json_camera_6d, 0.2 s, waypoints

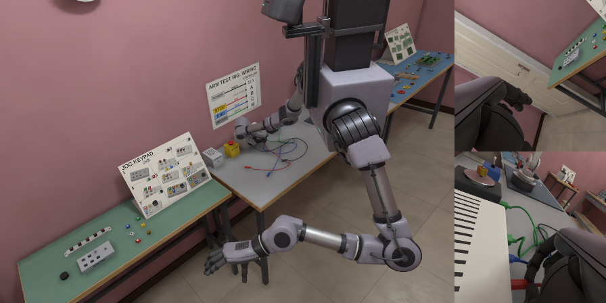R 219 -58 1830, 20 72 66, 96 -28 1, 0, tips 13 39 108, 21 52 110, 5 44 66, -12 42 59, -28 39 53. L -2 369 877, -31 90 30, 94 34 -5, 96, tips 15 12 123, 26 -105 124, 5 -106 125, -16 -106 122, -40 -102 103. Base. Camera 1067, -12 -81 -58
{"right": {"position": [0.219, -0.058, 1.830], "rotation": [-0.193, -0.633, 0.750, 0.961, -0.276, 0.014], "gripper": 0.000, "thumb": [0.013, 0.039, 0.108], "index": [0.021, 0.052, 0.110], "middle": [0.005, 0.044, 0.066], "ring": [-0.012, 0.042, 0.059], "little": [-0.028, 0.039, 0.053]}, "left": {"position": [-0.002, 0.369, 0.877], "rotation": [0.145, -0.264, 0.954, 0.938, 0.342, -0.048], "gripper": 0.096, "thumb": [0.015, 0.012, 0.123], "index": [0.026, -0.105, 0.124], "middle": [0.005, -0.106, 0.125], "ring": [-0.016, -0.106, 0.122], "little": [-0.040, -0.102, 0.103]}, "base": [0.000, 0.000, 0.000]}

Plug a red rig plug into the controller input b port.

{"right": {"position": [0.216, -0.061, 1.831], "rotation": [-0.196, -0.634, 0.748, 0.961, -0.275, 0.018], "gripper": 0.000, "thumb": [0.016, 0.043, 0.106], "index": [0.021, 0.046, 0.106], "middle": [0.005, 0.044, 0.067], "ring": [-0.012, 0.042, 0.060], "little": [-0.028, 0.039, 0.054]}, "left": {"position": [-0.003, 0.369, 0.878], "rotation": [0.144, -0.265, 0.953, 0.938, 0.343, -0.047], "gripper": 0.096, "thumb": [0.015, 0.012, 0.123], "index": [0.026, -0.105, 0.124], "middle": [0.005, -0.106, 0.125], "ring": [-0.016, -0.106, 0.122], "little": [-0.040, -0.102, 0.103]}, "base": [0.000, 0.000, 0.000]}
